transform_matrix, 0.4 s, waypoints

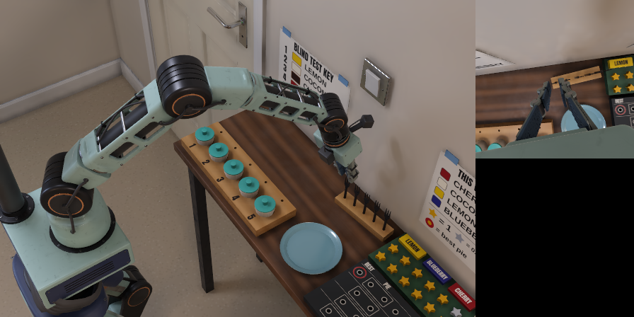R 656 -194 952, 34 4 -94, 11 -99 0, 21. Base. Camera -136 -929 2164, 36 57 -74, 83 -56 -2
matrix: 0.934 0.109 0.341 0.656 0.103 -0.994 0.035 -0.194 0.343 0.002 -0.939 0.952; gripper: 0.021
base: 0.000 0.000 0.000

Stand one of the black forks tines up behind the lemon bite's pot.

matrix: 0.932 0.101 0.348 0.659 0.096 -0.995 0.031 -0.193 0.349 0.004 -0.937 0.911
